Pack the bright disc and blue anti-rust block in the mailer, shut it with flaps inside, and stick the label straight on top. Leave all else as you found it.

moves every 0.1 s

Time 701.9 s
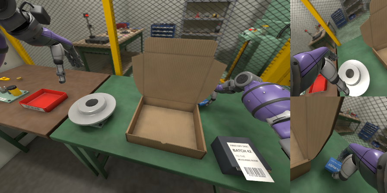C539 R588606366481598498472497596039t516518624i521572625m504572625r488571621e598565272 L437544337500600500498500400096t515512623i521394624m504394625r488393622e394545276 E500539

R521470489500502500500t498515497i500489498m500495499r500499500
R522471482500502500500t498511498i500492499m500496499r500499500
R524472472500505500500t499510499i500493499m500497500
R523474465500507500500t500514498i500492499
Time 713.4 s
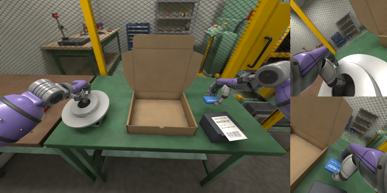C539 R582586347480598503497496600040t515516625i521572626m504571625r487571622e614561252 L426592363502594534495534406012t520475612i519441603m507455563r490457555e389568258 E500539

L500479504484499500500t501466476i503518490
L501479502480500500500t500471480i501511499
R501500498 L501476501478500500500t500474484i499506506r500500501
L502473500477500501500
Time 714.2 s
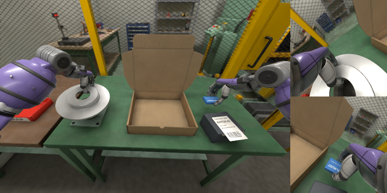C540 R582586346480598503497497600040t515516625i521572626m504571625r487571622e614561251 L434582363500600496494496400008t516473611i521445595m507455563r490457556e400559276 E500539

L555477498t503478485i499503509m500500502r500501501e530491528
L559487497t503481487i499501510e531495525
L558489498t502484489i498499510m500501503r500501502e533495524
L557488498t501487491i498497511m500501503r500501502e536494524
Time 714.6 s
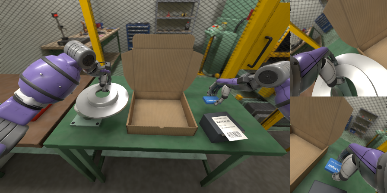C540 R582586346480598503497496600040t515516625i521572626m504571625r487571622e614561251 L457581362500600495495495400008t519473612i520444595m507456565r490458558e410560284 E500539

L557489497t500491493i498495512m500501503r500501503e537492523
L558490498t499492493m500500504r500501503e540492522
L558490498e541491520
L557490498492500500500e544491518
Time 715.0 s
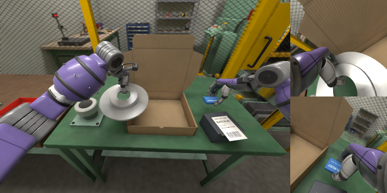C540 R582586346480598503497496600040t515516625i521572626m504571625r487571622e614561252 L480582361500600494494494400018t517480616i519437601m507456569r490459561e424560291 E500539

L556491499492500500500t500485489m500500501r500500501e544489516
L551499500i500506500e541491512
L547518501498500501500t500494497i500505498e536498507
L543518503t500503502i500501501m500500505r500501504
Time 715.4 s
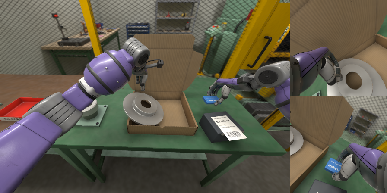C539 R582586347480598503497496600040t515516625i521572626m504571625r487571622e614561252 L501583361500599490494490401000t518462604i519442606m507456570r490459562e441557297 E500539

L526511501t500502502i500503501
Lt500501502i500503502r500500503
Lt500497501i501504501
R499500500 L499500500t500496500i501505500
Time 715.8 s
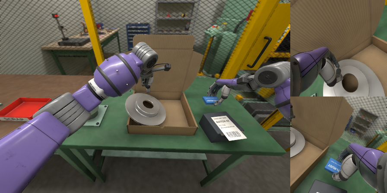C539 R582586347480598503497496600040t515516625i521572626m504571625r487571622e614561252 L505584361500599489494489401000t518463607i519445608m507456574r490460566e447557298 E500539

R500500500t500517497i500489497m500495499r500499500 Lt500501500i500500499
L501501500501500501500t500507500i499490500
L501503501502500503500t499513500i498484500
Rt501521496i500488497 L501506501503501505500t499515501i498482500
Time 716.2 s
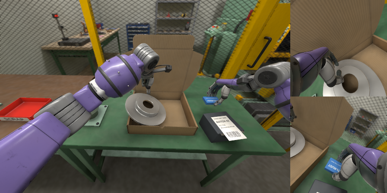C539 R582586347480598503497496600040t515516625i521571625m504571625r487571622e614561252 L506585361497600491495491401011t517472607i518434608m507456574r490460566e447557298 E500539

Rt501522495m500494498 L501508501505501507500t498513501i498486499
Ri500487497r500498499 L502511501507501509500t498509501i499492500
Rt501521496 L503512502508501510500t498504499i499497500
Ri499487497 L503512502508501510500t500502499
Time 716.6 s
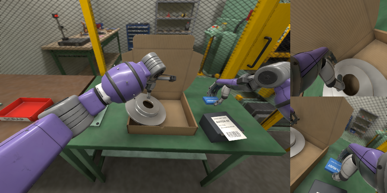C539 R582586347480598503497496600040t515516624i521571625m504571625r487571621e614561252 L506590362484599501494500400027t515482607i516424608m507456574r490460566e449558298 E500539

Rr500499500 L502512502507501510500
L501512502507501510500t501500500
L501512502507501510500
L502510501506501508500
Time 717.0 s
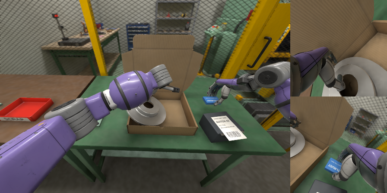C539 R582586347480598503497496600040t515517624i521571625m504571625r487571622e614561252 L506595364471595511491509401028t516483607i516424608m507456574r490460566e452560297 E500539

L501506501504501505500
L500503500502500503500
hold
L500501500
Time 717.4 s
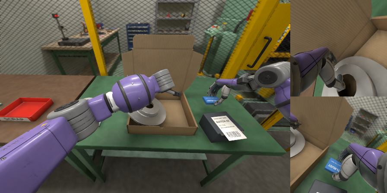C539 R582586347480598503497496600040t515517624i521571625m504571625r487571622e614561252 L506596364468594514491512401027t516482607i516424608m507456574r490460566e453561297 E500539

hold
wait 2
L499502500
L498505500
L497510501
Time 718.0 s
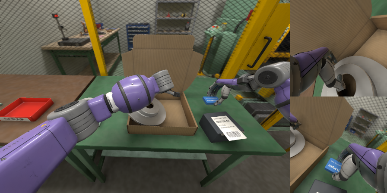C539 R582586347480598503497496600040t515517624i521571625m504571625r487571622e614561252 L505597364468594514491512401027t516482607i516424608m507456574r490460566e452562296 E500539

L496514501
L494516501
L494514500
L495511500
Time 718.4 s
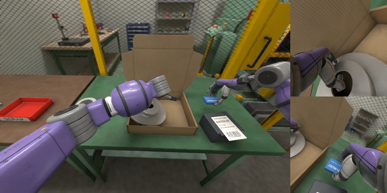C539 R582586347480598503497496600040t515517624i521571625m504571625r487571622e614561252 L503603364468594514491511401027t516482607i516424608m507456574r490460566e451564295 E500539

L498507500
L499505500500500501500
hold
Lm499501502
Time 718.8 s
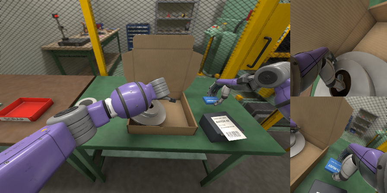C539 R582586347480598503497496600040t515517624i521571625m504571625r487571622e614561252 L503604365467593515491512401027t516482607i516424608m506456573r490460566e451565295 E500539

hold
Lt500497500i500503500
L499504500t501495500i501505500m500500502
L499504501498500500500
L499504501497499500500t500497500i500505500
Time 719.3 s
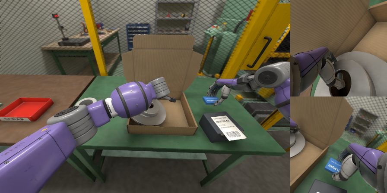C539 R582586347480598503497496600040t515517624i521571625m504571625r487571622e614561252 L503604365467593513491511401021t517478607i517428608m506457572r490460566e451565295 E500539

L499504502497499500500i500505500
L499504503496499500500i499500500
L498504504496498500500t500502499i500502499
L498504504496498500500t501494497i502509496m500499500r500500498
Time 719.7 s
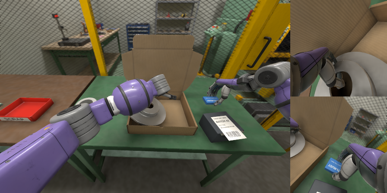C539 R582586347480598503497496600040t515517624i521571625m504571625r487571622e613561252 L503604366467594508493506400017t517477606i517433606m506457571r490460565e454563296 E500539

L498504503496498500500t502483494i504519492m500499498r500500497
L498504504496499500500t502476491i504522488m500500497r500500497
L499503503496499500500i503519490m500500497r500500497
L500502500496499500500t502483492i502518491m500499498r500500497
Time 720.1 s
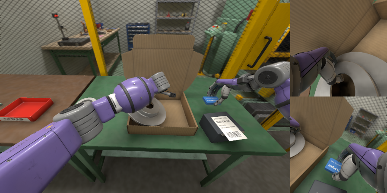C539 R582586347480598503497496600040t515517624i521571625m504571625r487571622e614561252 L503605367466594504495503400002t518465604i520441603m506456565r490460561e456562296 E500539

Lt502484492i502517492m500499498r500500497
Lt502483491i503518492r500500497
Lt502483490i503518491r500499497
Lt502483489
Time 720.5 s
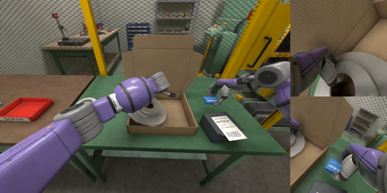C539 R582586347480598503497496600040t515517624i521571625m504571625r487571622e614561252 L503605367466594505494503400001t519465605i519442605m506455563r490459558e456562296 E500539

hold
Lt501483489i504518490r500499498
Rt502522496
hold
L501498498496499499500
L502497498494498499500
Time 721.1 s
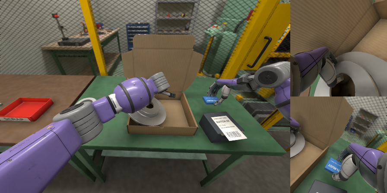C539 R582586347480598503497496600040t515517624i521571625m504571625r487571622e614561252 L503605367466594505494503400001t519465604i519442605m506455563r490458556e456562296 E500539

L502494498492497498500
L502490497491497497500
L502485496490497495500e505485504
L503480496491498493500
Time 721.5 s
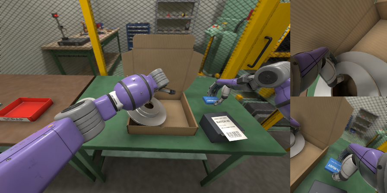C540 R582586346480598503497496600040t515517624i521571625m504571625r487571622e614561251 L503605365470595495497493400004t521467607i519442605m506455562r490458556e456560296 E500539

L503474498493498491500
L503470499494499490500t498479485r500499500
L503470499494500489500
L503471498493500488500
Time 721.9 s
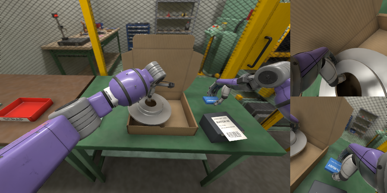C540 R582586346480598503497496600040t515517624i521571625m504571625r487571622e614561251 L504599365481598493497493400005t524468607i519442604m506456563r490457556e454560296 E500539

L503462499493500488500
L505463498493500489500
L509469498494500491500
L512480497494500493500
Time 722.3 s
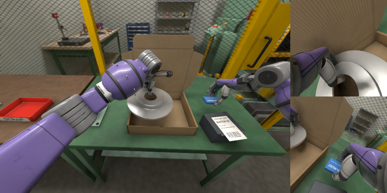C540 R582586347480598503497496600040t515517624i521571625m504571625r487571622e614561252 L507591365494599492495491400005t520468607i519442605m506455562r490457556e451558297 E500539

L518483497495500495500
L520484497496500497500
L522487496
L520489496
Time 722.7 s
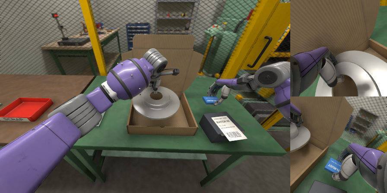C540 R582586346480598503497496600040t515517624i521571625m504571625r487571622e613561251 L515589364499600493494493400005t520468607i519442605m506454562r490457556e456558297 E500539

Rt501521496m501494498 L515490497494499499500e518487501
L509489498e512485502
L503488499e506484503
L501487499e504483503
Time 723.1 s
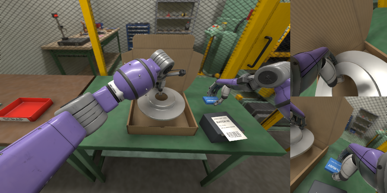C540 R582586346480598503497496600040t515517624i521571625m504571625r487571622e613561251 L520589363500600493495493400005t520468607i519442605m506454562r490457556e459556297 E500539

Rt501522496m500493498r500498500 Le505486502
L499487499494500500500e505487501
Le505490502
Le506490501
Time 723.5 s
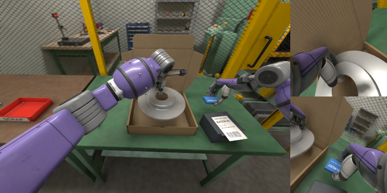C540 R582586346480598503497496600040t515517625i521571625m504571625r487571622e614561251 L520589363499600493495493400005t520468607i519442605m506454562r490457556e459555297 E500539

Le505490501
L499488499e506490500
Le505489501
Le505488501
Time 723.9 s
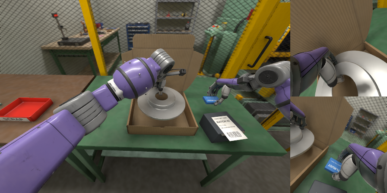C540 R582586346480598503497496600040t515517625i521571625m504571625r487571622e614561251 L520589363500600493494493400005t520468607i519442605m506454562r490457556e459555297 E500539

Le506489501
Le505489502
L499491500e506487501
L499495501493500500500e507486501
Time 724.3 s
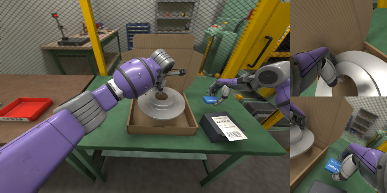C540 R582586346480598503497496600040t515517625i521571625m504571625r487571622e614561251 L520589363499600493494493400005t520468607i519442605m506454562r490457556e459555297 E500539

L499502503492499500500e507485501
L499507503491500500500e508485501
L499513502e507487501
Rt500521496m500494498 L499515501e506490501
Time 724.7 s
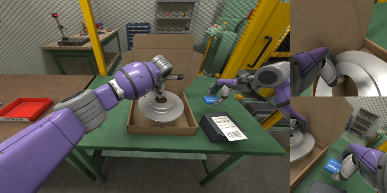C540 R582586346480598503497496600040t515517625i521571625m504571625r487571622e613561251 L520597364499599489494489401005t520468607i519442605m506454562r490457556e460554298 E500539

L498518499e505492501
L498519498494499500500e506492501
L498515499e508492501
L498511499e509496500
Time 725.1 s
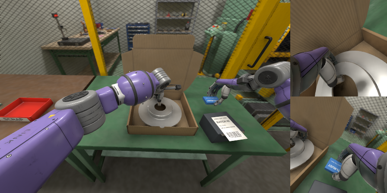C540 R582586346480598503497497600040t515516624i521571625m504571625r487571622e614561251 L520610364499599489494489401005t520468608i519442605m506454562r490457556e460554297 E500539

L498503500e510497499
L498499500e510497499
L499498499e510496500
L499498499e510496500
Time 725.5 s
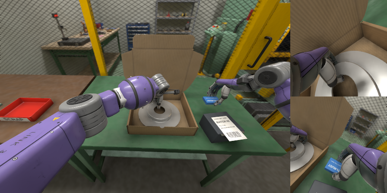C540 R582586346480598503497496600040t515516624i521571625m504571625r487571622e614561252 L520615365499599489495489401005t520468607i519442605m506454562r490457556e461556297 E500539

L499498499e509497500
L499499499e508497500
Le507497500
Le507497500
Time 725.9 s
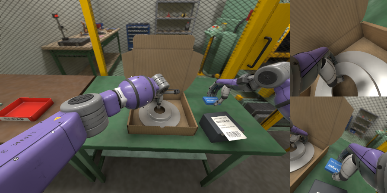C539 R582586347480598503497496600040t515516624i521571625m504571625r487571622e614561252 L520615366499599489495489401005t520468607i519442604m506454562r490457556e462556297 E500539

Le507497500
Le507497500
Le507497500
Le507497500
L499509497t501482490i503514493m500500501e507496500
L499509497495500500500t500494497i501505498
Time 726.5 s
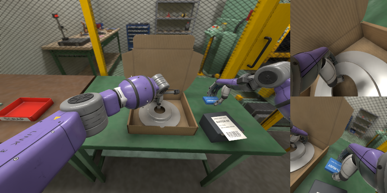C539 R582586347480598503497496600040t515516624i521571625m504571625r487571622e614561252 L520615366500599490495490401005t520468607i519442604m506454561r490457556e462556298 E500539

L499508496496500500500t500501500i500500501m500500501
L499507495497500501500t500502500i500499500
L499506493499500501500t500502499i500498500
L499504492502500501500t500502499i500497500
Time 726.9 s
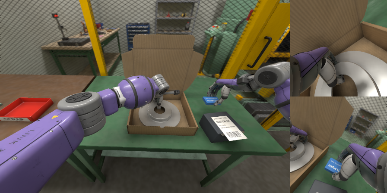C539 R582586346480598503497496600040t515516624i521571625m504571625r487571622e614561252 L520615365500600491495491401009t520471608i519441605m506453562r490457556e460555298 E500539

L499503491504500500500t499505501i499494501m500502503r500501502
L499503491504499500500t497510499i498487502m500503508r500501505
L499503491504499501500t495513499i497483502r500503506
L498504491505500501500t494512498i498488502m500502510r500502506
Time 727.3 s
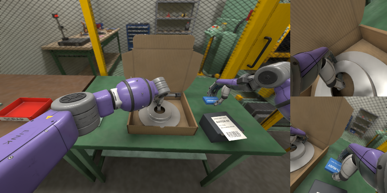C539 R582586347480598503497496600040t515516624i521571625m504571625r487571622e614561252 L521613363500600499495499400027t516483607i516425607m506455569r490459561e456555298 E500539

L498504492505500500500t498505499i499496501r500501505
L498503493505499500500t500499499i500501500m500500507
L498500493505499501500m500500506r500500502
L498490495504500501500t501498500
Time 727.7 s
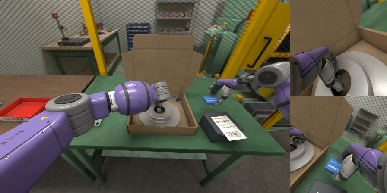C539 R582586347480598503497496600040t515516624i521571625m504571625r487571622e614561252 L520611361501600508495508400028t516483606i516423608m506456579r490460566e451556298 E500539

L498479498503500500500t501499500m500501503r500500501
L498465500m500500496e493481504
R499500500 L496457500e492476505
R492501500 L489454500501501500500m500500496e484476504
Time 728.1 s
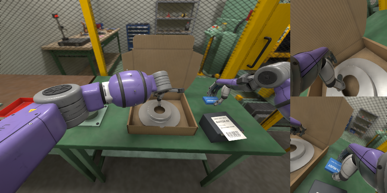C539 R582586347480598503497496600040t515516624i521571625m504571625r487571622e613561252 L519597361501600509495509401027t516482607i516424607m506456576r490460566e449550300 E500539

R482502501 L481456499502501499500m500500498e474480501
R468501502 L470457497504501497500e463482498
R456503502 L463459495505502496500e454484494
R448505502t502521496r500497499 L458461494506503496500
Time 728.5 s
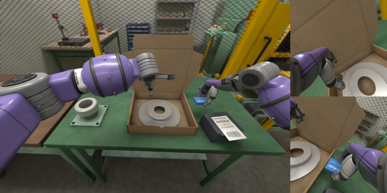C539 R568587347480598503497496600040t515516624i521571625m504571625r487571622e610564256 L507580360506599516493516402027t516482607i516424607m506456574r490460566e435542299 E500539

R444505502 L457460494506503496500
R443504503 L458460494506502496500
R444505503 L460461495506502496500
R448507503t500523496i500486497r500498500 L465459497505502496500e465484482
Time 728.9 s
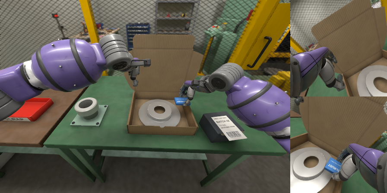C539 R545589349480598503497496600040t516516625i521571625m504571625r487570621e600570266 L490563359512596525491526404027t516482607i516424607m506456574r490460566e416538293 E500539

R454511502 L470456500504502497500e474481485
R468517501 L482452504502502498500e488477492
R481524500t500521496i500487497m500494499 L492449507501501499500
R492525500t500520496i500488497m500495499 L501445510
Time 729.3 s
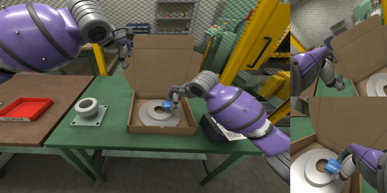C539 R533597350481598503497496600040t515516625i521571625m504571625r487570622e592575271 L484543361516595527490529405027t516482607i516424607m506456574r490460566e410529289 E500539

R498523500500500500500t500518497i500489498 L504445511
R500517500t500517497 L504448511
R500511500i499490498 L503453510
R500506500t500515498m500496499 L502466507e514479502
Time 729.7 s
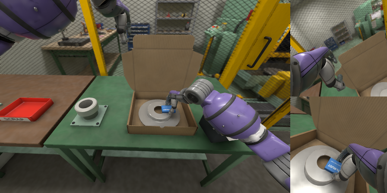C539 R533604350481598503497496600040t515516625i521571626m504571625r487570622e591578269 L485522365516595527490529405027t516482607i516424607m506456574r490460566e417519292 E500539

Ri500491498r501498499 L502477505
R500501500t500514498 L501490502
Rr500499500
hold
hold
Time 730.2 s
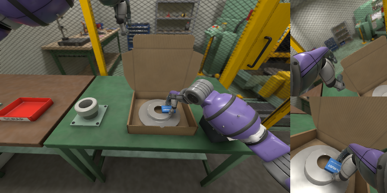C539 R533604350481598503497496600040t515516625i521571626m504571625r487571622e591578269 L486518366516595527490529405027t516482607i516424607m506456574r490460566e420515292 E500539

hold
Rt500515498 L500500500
Lt501502504i500497506m500500504r500500501
Lt502509512i500488514m499498520r500502513
Lt501519516i502477516m498478542r499493537
Lt498525511i504476509m498445544r497456553
